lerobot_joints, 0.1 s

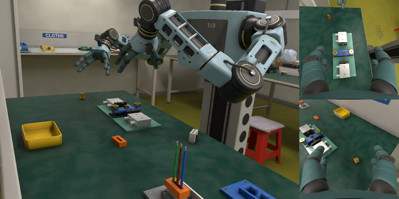R joints -39 44 49 130 92 -65 55, 406 -353 138, 65 47 -59, 59 -81 0, 112, tips 19 -66 131, 19 66 131, -19 66 131, -19 -66 131. L joints 56 15 -41 102 -93 100 -120, 401 -45 202, -23 -59 -77, -96 25 9, 112, tips 19 66 131, 19 -66 131, -19 -66 131, -19 66 131. Torso joints 638. Base. Camera 934 649 319, -63 -73 -27, -77 64 6
{"right_j1.pos": -39.3, "right_j2.pos": 44.4, "right_j3.pos": 48.9, "right_j4.pos": 130.3, "right_j5.pos": 92.2, "right_j6.pos": -64.9, "right_j7.pos": 54.9, "right_grip.pos": 100, "right_thumb_x.pos": 18.6, "right_thumb_y.pos": -66.0, "right_thumb_z.pos": 131.1, "right_index_x.pos": 18.6, "right_index_y.pos": 65.8, "right_index_z.pos": 131.2, "right_middle_x.pos": -18.6, "right_middle_y.pos": 65.8, "right_middle_z.pos": 131.2, "right_ring_x.pos": -18.6, "right_ring_y.pos": -65.9, "right_ring_z.pos": 131.1, "left_j1.pos": 56.2, "left_j2.pos": 14.9, "left_j3.pos": -41.2, "left_j4.pos": 101.7, "left_j5.pos": -92.9, "left_j6.pos": 99.9, "left_j7.pos": -119.7, "left_grip.pos": 100, "left_thumb_x.pos": 18.6, "left_thumb_y.pos": 66.1, "left_thumb_z.pos": 131.0, "left_index_x.pos": 18.6, "left_index_y.pos": -66.1, "left_index_z.pos": 131.0, "left_middle_x.pos": -18.6, "left_middle_y.pos": -66.1, "left_middle_z.pos": 131.0, "left_ring_x.pos": -18.6, "left_ring_y.pos": 66.1, "left_ring_z.pos": 131.0, "t1.pos": 638.2, "forward.pos": 0.0, "left.pos": 0.0, "turn_left.pos": 0.0}

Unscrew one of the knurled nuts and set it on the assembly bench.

{"right_j1.pos": -39.3, "right_j2.pos": 44.5, "right_j3.pos": 49.0, "right_j4.pos": 130.3, "right_j5.pos": 92.3, "right_j6.pos": -65.0, "right_j7.pos": 54.9, "right_grip.pos": 100, "right_thumb_x.pos": 18.6, "right_thumb_y.pos": -65.8, "right_thumb_z.pos": 131.2, "right_index_x.pos": 18.6, "right_index_y.pos": 65.7, "right_index_z.pos": 131.2, "right_middle_x.pos": -18.6, "right_middle_y.pos": 65.7, "right_middle_z.pos": 131.2, "right_ring_x.pos": -18.6, "right_ring_y.pos": -65.7, "right_ring_z.pos": 131.2, "left_j1.pos": 67.9, "left_j2.pos": 7.6, "left_j3.pos": -58.1, "left_j4.pos": 98.4, "left_j5.pos": -96.0, "left_j6.pos": 102.4, "left_j7.pos": -122.4, "left_grip.pos": 100, "left_thumb_x.pos": 18.6, "left_thumb_y.pos": 66.1, "left_thumb_z.pos": 131.0, "left_index_x.pos": 18.6, "left_index_y.pos": -66.2, "left_index_z.pos": 131.0, "left_middle_x.pos": -18.6, "left_middle_y.pos": -66.2, "left_middle_z.pos": 131.0, "left_ring_x.pos": -18.6, "left_ring_y.pos": 66.2, "left_ring_z.pos": 131.0, "t1.pos": 638.1, "forward.pos": -0.2, "left.pos": 0.0, "turn_left.pos": 0.0}
